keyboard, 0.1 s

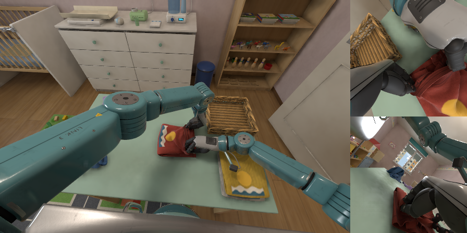R 57 555 244, -59 81 5, -79 -58 21, 0, tips 14 33 124, 21 45 124, 4 45 124. L 69 554 368, -59 81 5, -81 -58 -10, 0, tips 16 -41 125, 21 -55 125, 4 -51 126. Base. Camera 1374, 0 79 61, 100 0 0

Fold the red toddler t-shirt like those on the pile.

L> d1
